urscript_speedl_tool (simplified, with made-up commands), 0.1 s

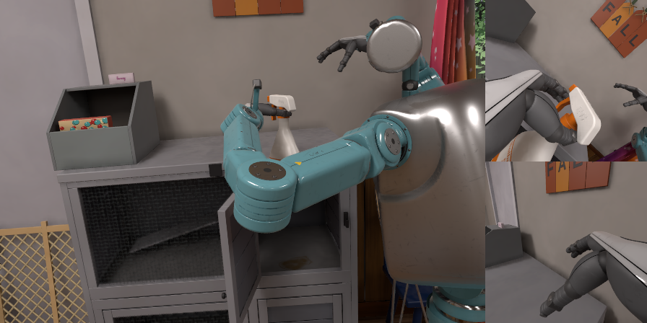R 296 22 1328, -75 66 -7, -37 -34 86, 96, tips 15 -12 123, 21 106 124, 4 106 125. L 84 126 1028, 82 6 57, 58 -2 -82, 57, tips 4 -9 123, 21 -79 125, 4 -83 125. Camera 1218, -2 25 97, 100 8 0

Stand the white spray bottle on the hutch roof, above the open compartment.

right: speedl(in_tool([0.000, 0.000, 0.000, 0.00, 0.00, 0.00]), a=5)
right: rq_move(0)
right: set_thumb([0.000, 0.000, 0.000])
right: set_index([0.000, 0.000, 0.000])
right: set_middle([0.000, 0.000, 0.000])
left: speedl(in_tool([0.214, -0.061, 0.063, 0.00, 0.00, 0.00]), a=5)
left: rq_move(144)
left: set_thumb([0.000, 0.000, 0.000])
left: set_index([0.000, 0.000, 0.000])
left: set_middle([0.000, 0.000, 0.000])
